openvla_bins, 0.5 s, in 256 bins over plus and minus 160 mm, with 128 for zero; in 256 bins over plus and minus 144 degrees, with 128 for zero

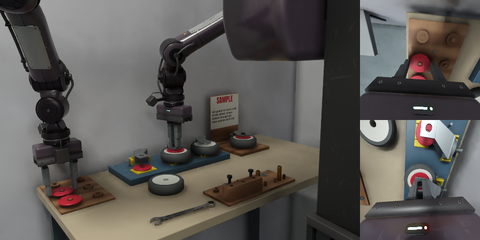R -16 72 1062, 3 98 20, -75 -11 65, 11. L -306 174 869, 3 98 20, 81 -14 57, 55. Base. Camera 1202, -3 -98 -20

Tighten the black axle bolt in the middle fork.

128 128 128 129 154 134 1 128 128 128 128 128 128 117 128 128 128
